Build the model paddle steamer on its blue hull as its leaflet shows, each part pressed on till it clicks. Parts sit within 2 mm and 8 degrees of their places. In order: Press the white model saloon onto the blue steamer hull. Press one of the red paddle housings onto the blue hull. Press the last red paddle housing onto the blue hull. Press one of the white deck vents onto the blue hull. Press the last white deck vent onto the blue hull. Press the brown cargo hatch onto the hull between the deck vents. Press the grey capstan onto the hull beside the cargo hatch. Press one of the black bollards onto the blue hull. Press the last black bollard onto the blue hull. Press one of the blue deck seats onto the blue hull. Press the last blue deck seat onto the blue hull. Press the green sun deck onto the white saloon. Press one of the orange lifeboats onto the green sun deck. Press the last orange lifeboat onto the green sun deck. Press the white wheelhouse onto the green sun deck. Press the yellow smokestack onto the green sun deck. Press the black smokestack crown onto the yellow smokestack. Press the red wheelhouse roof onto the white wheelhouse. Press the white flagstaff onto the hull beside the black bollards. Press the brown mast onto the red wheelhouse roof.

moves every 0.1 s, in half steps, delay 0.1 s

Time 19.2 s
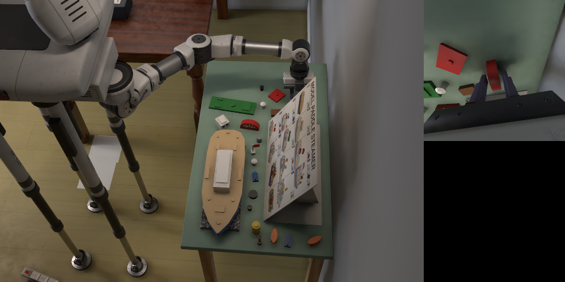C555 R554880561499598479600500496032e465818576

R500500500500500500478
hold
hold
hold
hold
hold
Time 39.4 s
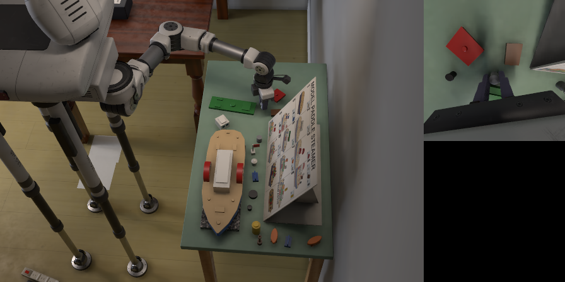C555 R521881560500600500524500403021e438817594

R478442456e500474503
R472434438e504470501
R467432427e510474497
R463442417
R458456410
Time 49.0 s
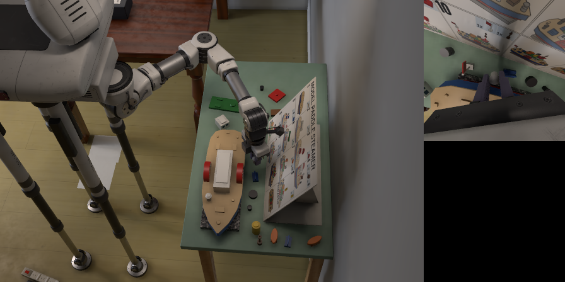C555 R512870489501600500546500411021e470811571

R503432407500466500500e552476424
R488452406500464500500
R474472405500462500500
R456484412500460500500
R442484418498460499500
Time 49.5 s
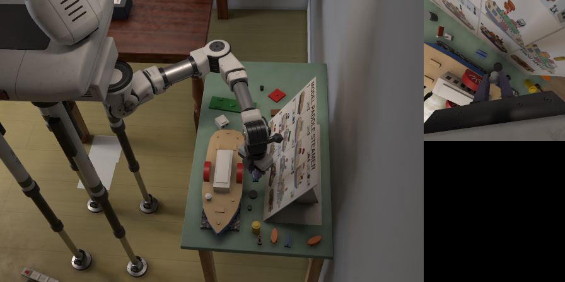C555 R510857465500600501572501430021e483804553

R424486428498460499500
R416492439499462502500
R433518459499474502500
R463540479500486500500
R485542494500494500500
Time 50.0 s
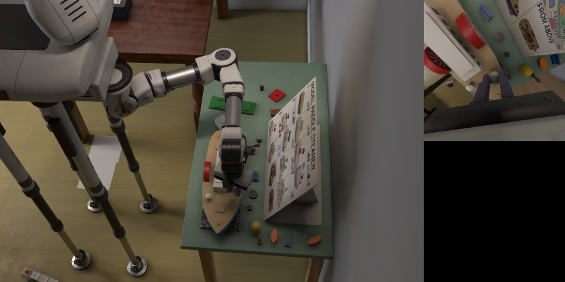C555 R492857450501600501589500454021e488802540

R496528499
R500512500
hold
hold
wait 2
R502508501
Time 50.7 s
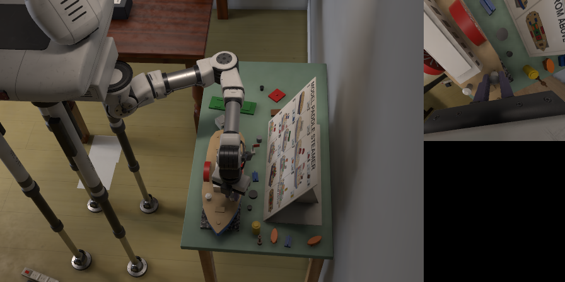C555 R491862450501600501590500456021e488805539

R503514502
R503516502
R502512501
R500510500
R500510500
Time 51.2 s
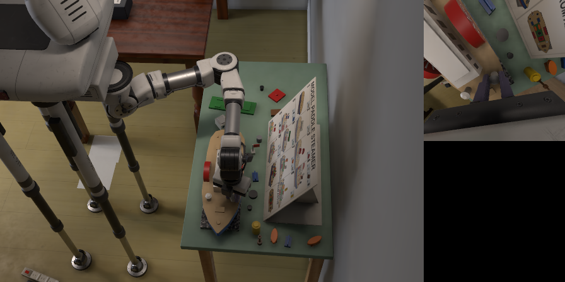C555 R491865450501600500590500456021e488806540

R500510500
R500508500
hold
hold
R502504501502500501514
R502502501502500501510
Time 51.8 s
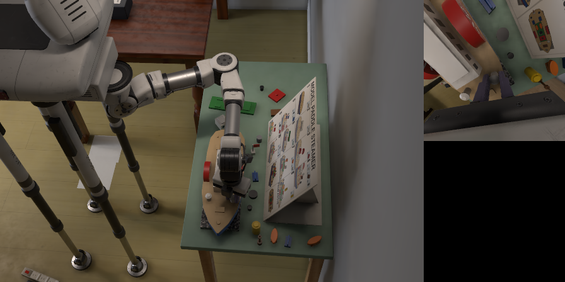C555 R491866450500600501590500456021e488807539

R502500501
hold
hold
hold
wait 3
R498472499
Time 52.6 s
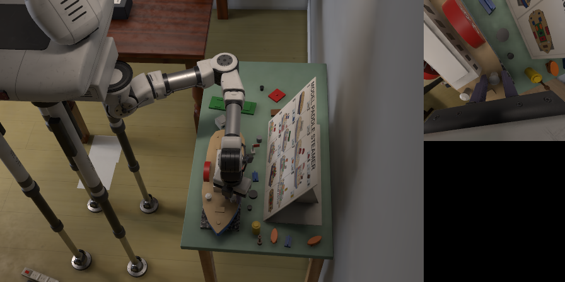C555 R492866450500600501590501456031e488807539

R500444503
R509426522498496499500
R519428547500494500521
R530446573500492500500e473482565
R538470592500490500500e464498581
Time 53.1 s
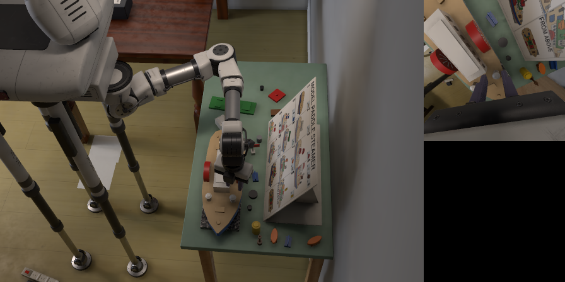C555 R494851456500600501591500458031e486800544

R541488601500486500500
R543496605500486500500
R543500605500488500500
R544500604502488501500
R544500604502486501500
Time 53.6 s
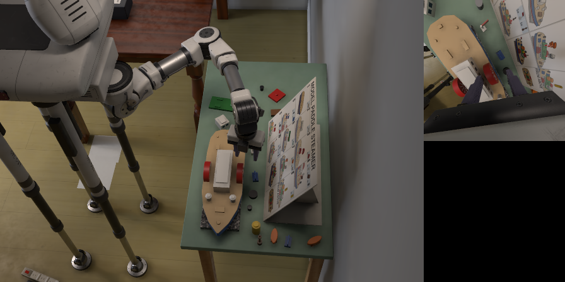C555 R505849483500600500595500469052e475800565

R544500604500486500500
R543500605500488500500
R543500605500488500500
R544500604501486498500e459510537
R544500604501486498500
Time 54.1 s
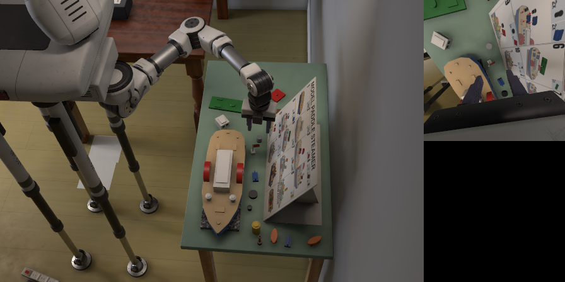C555 R516849510500600500598500480052e462801579

R543500603500488500500
R543500603500488500500
R544500604501488498500
R543506603501486498500
R536536585500488500500
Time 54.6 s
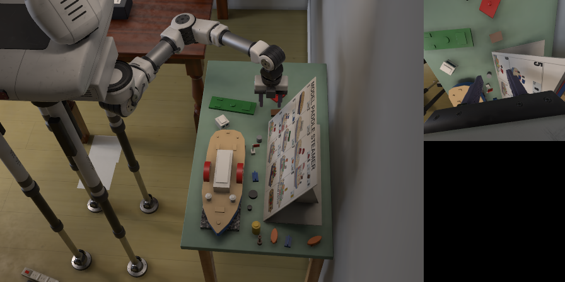C555 R527849537500600500600500491052e454802586

R526570565500492500500
R519596544501496498500
R514602531501496498500
R509590522
R506570515
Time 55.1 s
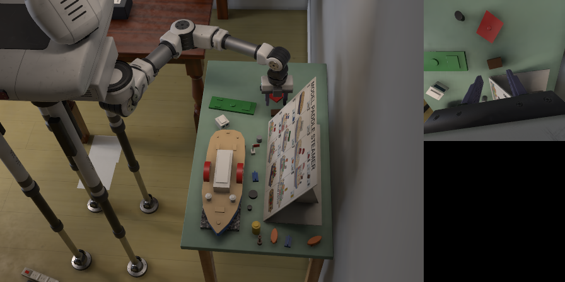C555 R533869551500600500600500498052e451810588

R502546507
R502528501
R500512500
R500504500500498500500
hold
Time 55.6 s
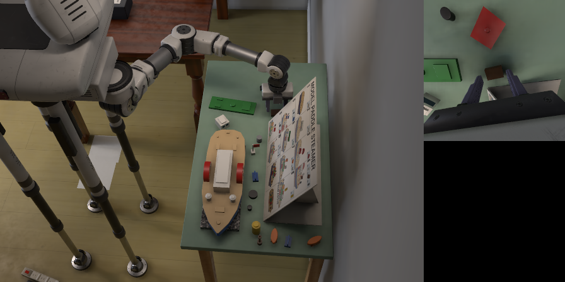C555 R533878552500600500600500498052e451816588

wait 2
R500504500
R500512500e501514498
R500520500
R500524500
R500518500
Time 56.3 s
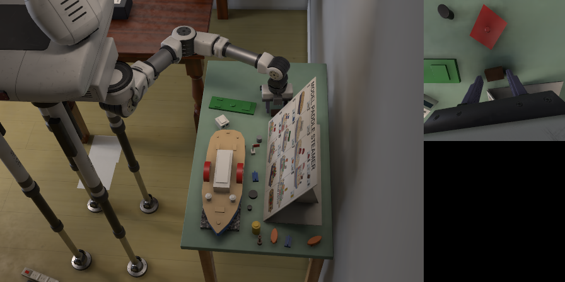C555 R533881552500600500600500498052e451818587

R500512500
hold
hold
R500500500500500500477
hold
hold
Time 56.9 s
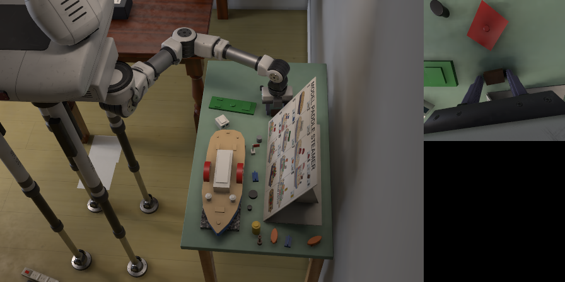C555 R533883552500600500600500498052e451819587

hold
hold
hold
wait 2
R498482499
R495460496
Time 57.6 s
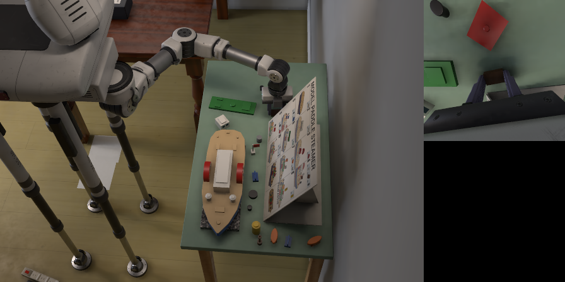C555 R533883552500600500600500498040e451819587

R488432489
R480414477500502500500
R463412459
R446424442
R433448426500502503500
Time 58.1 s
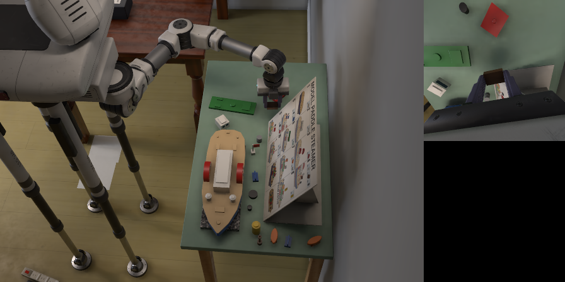C555 R527864546501600501600499498040e449811589

R427468417e495492504
R428480410499504502500e500502500
R430482407
R434482402
R435484400499502502500
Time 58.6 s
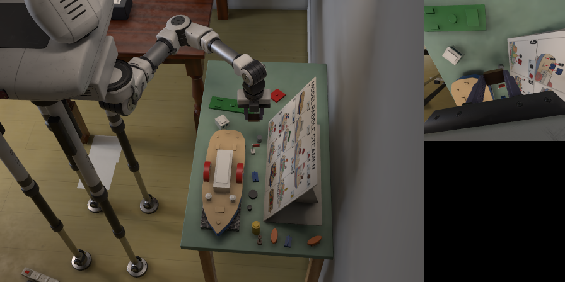C555 R510856524500600501600500496040e448807590

R439480398
R443480397500504500500
R447484395
R453488394
R455492393499502502500
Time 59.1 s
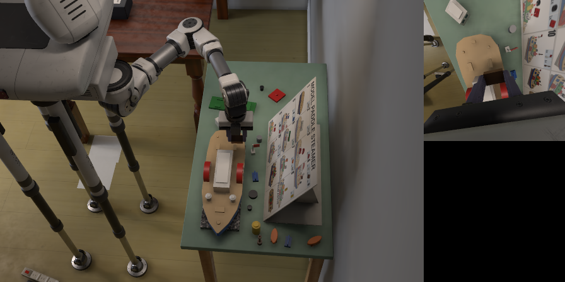C555 R495852497501600501600499493040e460803581

R458496390
R462500388499504502500e571496413
R466502386e568496404
R471502385e563494397
R475506388498502499500e555498394
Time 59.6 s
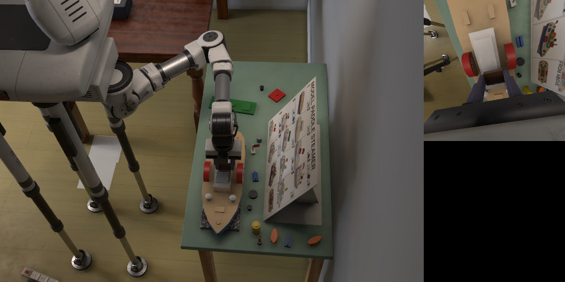C555 R485851468500600501600500491040e478801560

R479524391
R483544400498502499500
R488550420500502500500
R494548445
R499536472
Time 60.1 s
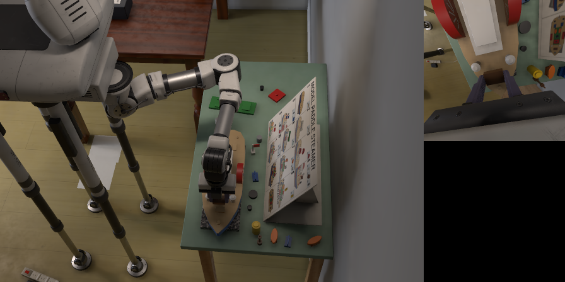C555 R480860443500600501599500490040e490802534

R500524490
R500512500
hold
hold
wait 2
R502506501
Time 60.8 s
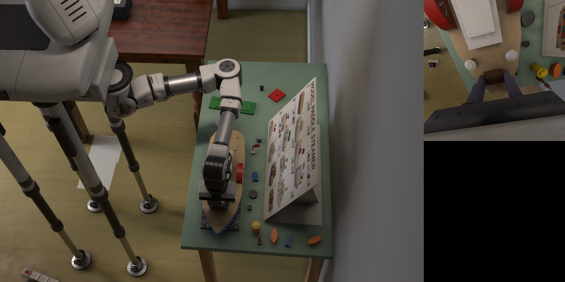C555 R480864441500600500599500489040e490805531

R502510501
R502514501
R502512501
R500512500
R500510500
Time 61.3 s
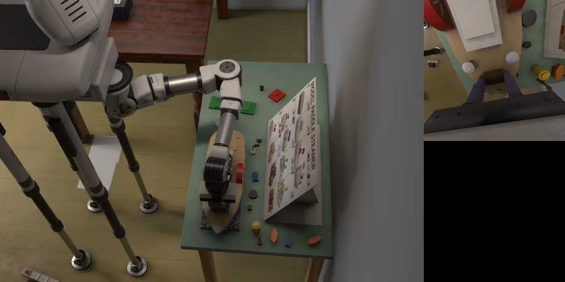C555 R481867442500600500599500489040e490806531

R500510500
R500508500
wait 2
R502504501500500500514
R502500501500500500510
hold
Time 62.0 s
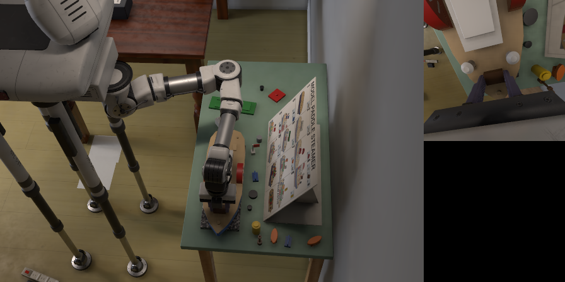C555 R480868441501600500599499489040e490807531

hold
R500500500
hold
hold
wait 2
R500482500
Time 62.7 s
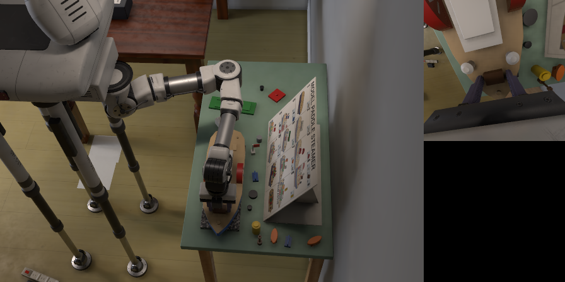C555 R481868441500600500599500489050e490807531

R504464505500502500500
R516446522500508500500
R530440543500514500483
R544444564500522500500
R554458578500528500500e474490578
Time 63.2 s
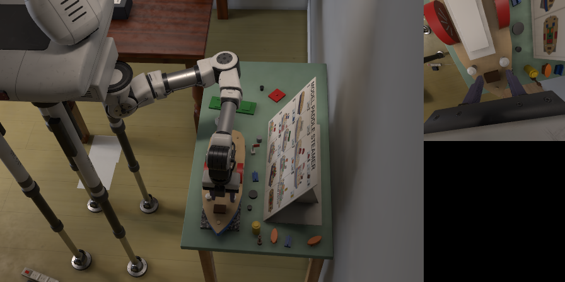C555 R485856447501600500598499483050e489802536

R558476589502530501500e470504580
R557490593503530500500
R553498595501532498500
R549504597500532500500
R548514599500532500500
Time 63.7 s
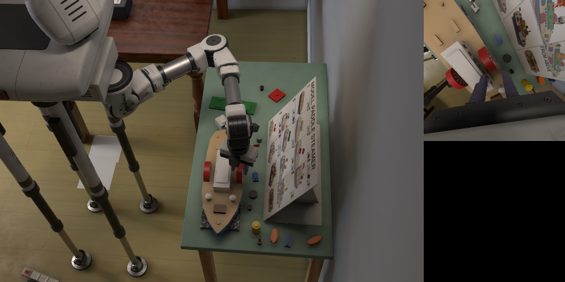C555 R499852471501600500590499456033e481801556

R545524599500532500500
R541532599503530500500
R538534596503530500500
R535536597500530500500
R531538599500530500500
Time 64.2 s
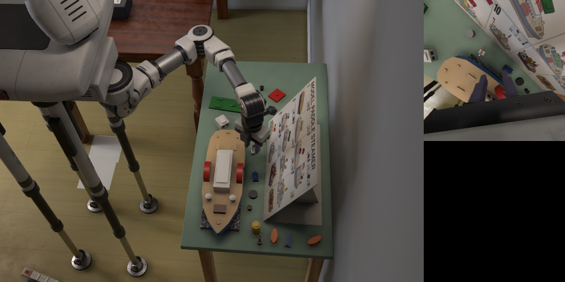C555 R510859496500600500574500433033e468806574

R528542599500530500500e448526546
R524546594501528498500e450528540
R518548572500520500500
R511546548500514500500
R505538524
